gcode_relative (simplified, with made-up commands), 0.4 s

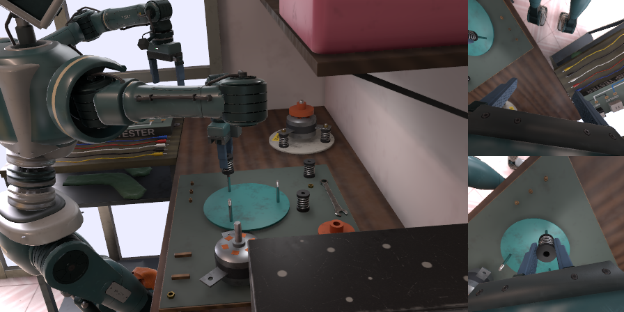R 364 -266 920, 0 0 -100, 92 40 0, 31. L 416 14 1082, 0 0 -100, 0 100 0, 110. Base. Camera -383 -1043 1455, 64 64 -44, 68 -73 -6

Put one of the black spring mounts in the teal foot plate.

T1 G91 G1 X-0.1 Y0.7 Z-6.4 A0.0 B0.0 C0.0 S21.0
